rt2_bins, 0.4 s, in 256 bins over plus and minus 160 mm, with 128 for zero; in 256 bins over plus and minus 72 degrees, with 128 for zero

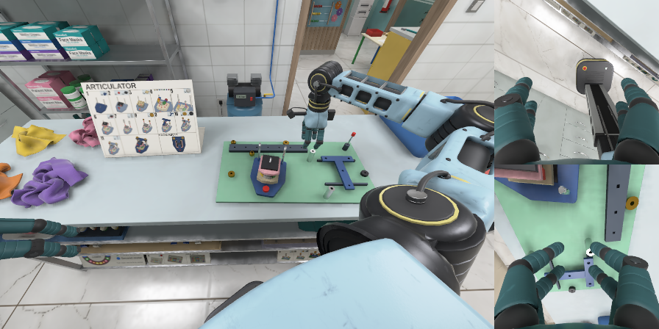R 386 -490 149, -6 -7 -100, 77 -64 0, 33, tips 19 -24 131, 19 25 131, -19 25 131, -19 -25 131. L 350 216 275, 0 0 -100, 0 -100 0, 112, tips 19 66 131, 19 -66 131, -19 -66 131, -19 66 131. Base. Head -33 50. Camera 117 -43 573, 54 -35 -76, -55 -84 0

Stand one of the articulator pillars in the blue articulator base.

0 123 92 99 126 129 130 182 128 127 128 128 129 128 128 129 128 128 127 128 128 128 128 128 128 128 0 128 128 128 128 128 128 128 128 128 128 128 128 128 128 128 128 128
